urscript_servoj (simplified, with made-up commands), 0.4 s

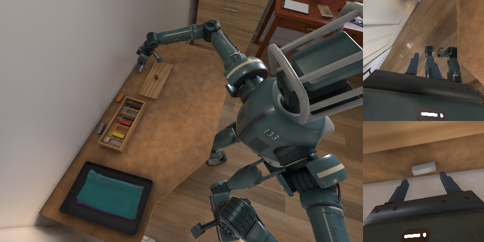R joints 69 93 -77 83 -101 55 26, 435 -660 45, 42 -25 -87, 51 86 0, 80. L joints 115 58 -94 121 -70 98 -126, 360 222 181, 0 0 -100, -18 -98 0, 24. Torso joints 292. Base. Camera 491 174 808, -20 -44 -88, -94 33 5
right: servoj([1.2028, 1.6163, -1.3509, 1.4550, -1.7617, 0.9530, 0.4557])
right: rq_move(69)
left: servoj([2.0101, 1.0108, -1.6440, 2.1167, -1.2131, 1.7064, -2.1966])
left: rq_move(198)
set_torso([0.292])
set_base([0.000, 0.000, 0.0000])

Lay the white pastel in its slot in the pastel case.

right: servoj([1.1949, 1.6178, -1.3567, 1.4651, -1.7690, 0.9415, 0.4709])
